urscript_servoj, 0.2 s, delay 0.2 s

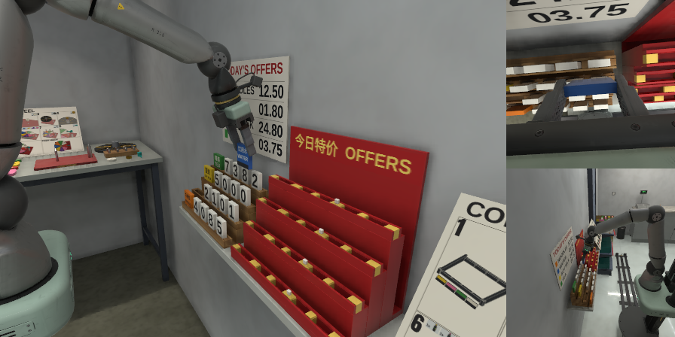R joints 5 10 2 105 1 46 -4, 561 -25 239, 34 0 -94, 1 -100 0, 57. Torso joints 504. Base. Camera 184 -683 408, 50 82 -28, 85 -52 0
servoj([0.0911, 0.1697, 0.0378, 1.8245, 0.0212, 0.7998, -0.0731])
rq_move(123)
set_torso([0.504])
set_base([0.000, 0.000, 0.0000])

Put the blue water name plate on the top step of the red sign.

servoj([0.2379, 0.2371, -0.0084, 1.6765, 0.1101, 0.8910, -0.3057])
rq_move(144)
